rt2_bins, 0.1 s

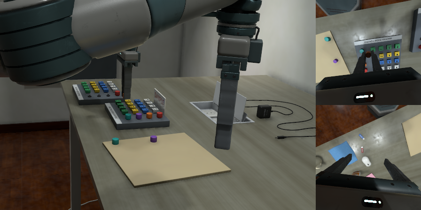R 673 -341 283, 0 0 -100, 29 96 0, 128. L 501 419 111, 0 0 -100, -23 97 0, 20. Base. Camera 491 -1001 534, 9 95 -31, 100 -7 5

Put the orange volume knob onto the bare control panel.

0 128 128 128 128 128 128 0 121 151 127 128 128 128 255 128 128 128
